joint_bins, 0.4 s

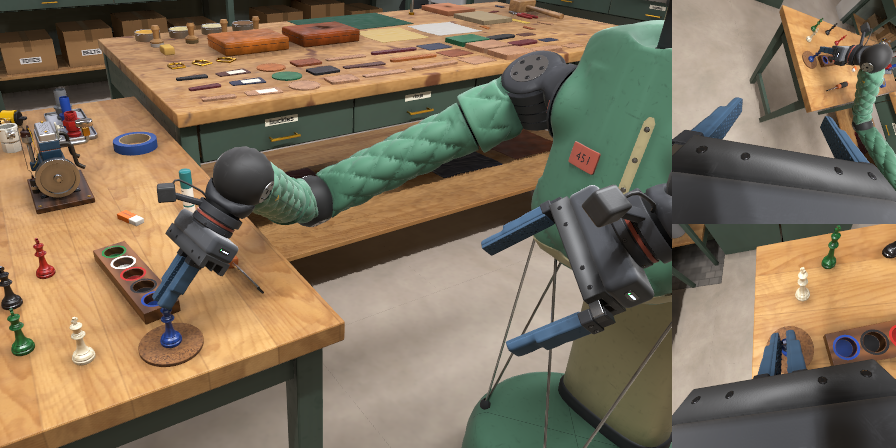R joints 55 29 -41 104 -147 90 37, 913 -132 88, 68 9 -73, 14 -99 1, 9. L joints 46 53 -14 131 -98 86 39, 653 258 250, 52 -55 -65, -43 -83 36, 110. Torso joints 498. Camera 1051 592 597, -44 -75 -48, -87 50 1

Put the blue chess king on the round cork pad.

128 128 128 129 128 129 128 74 128 128 128 128 128 128 128 255 128
